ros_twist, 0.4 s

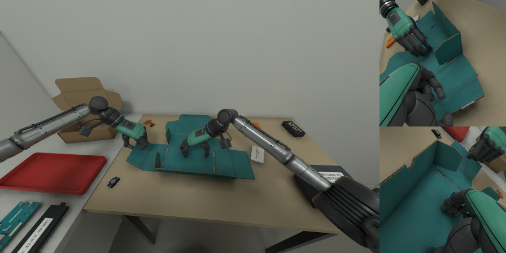R 513 36 17, 2 1 -100, -5 100 1, 70, tips 15 4 124, 21 89 125, 4 89 125, -12 90 122, -28 92 108. L 499 275 44, 1 1 -100, -1 100 1, 18, tips 16 -15 110, 19 -52 106, 6 -44 71, -10 -40 63, -21 -39 57. Base. Head 7 29. Camera 169 12 452, 77 11 -63, 12 -99 -2

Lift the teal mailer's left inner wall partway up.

right_twist: {linear: {x: 0.000, y: 0.000, z: 0.000}, angular: {x: 0.00, y: 0.00, z: 0.00}}
right_gripper: {position: 0.055}
right_thumb: {thumb_x: 0.000, thumb_y: 0.000, thumb_z: 0.000}
right_index: {index_x: 0.000, index_y: 0.001, index_z: 0.002}
right_middle: {middle_x: 0.000, middle_y: 0.000, middle_z: 0.000}
right_ring: {ring_x: 0.000, ring_y: 0.000, ring_z: 0.000}
right_little: {little_x: 0.000, little_y: 0.000, little_z: 0.000}
left_twist: {linear: {x: 0.002, y: -0.017, z: 0.056}, angular: {x: 0.08, y: 0.00, z: 0.00}}
left_gripper: {position: 0.013}
left_thumb: {thumb_x: 0.000, thumb_y: 0.000, thumb_z: 0.000}
left_index: {index_x: 0.000, index_y: 0.000, index_z: 0.000}
left_middle: {middle_x: 0.000, middle_y: 0.000, middle_z: 0.000}
left_ring: {ring_x: 0.000, ring_y: 0.000, ring_z: 0.000}
left_little: {little_x: 0.000, little_y: 0.000, little_z: 0.000}
cmd_vel: {linear: {x: 0.000, y: 0.000}, angular: {z: -0.002}}
head: {pan: 0.00, tilt: 0.00}
